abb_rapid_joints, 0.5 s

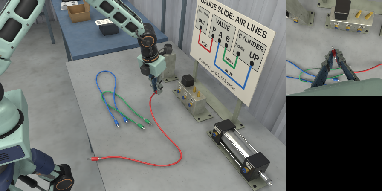R joints -18 41 -16 96 27 33 -39, 618 87 109, 23 10 -97, 41 -91 0, 13. Torso joints 380. Base. Camera 255 -661 760, 29 71 -64, 93 -37 0
MoveAbsJ [-17.7,41.2,-15.5,95.5,26.8,33.0,-38.6], vmax, fine, tool0;
g_MoveTo 12.8;
Set_torso [379.6];
Set_base [0.0,0.0,0.0];

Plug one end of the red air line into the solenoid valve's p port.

MoveAbsJ [-26.8,51.1,-25.2,84.3,29.5,36.0,-13.6], vmax, fine, tool0;
g_MoveTo 0.0;
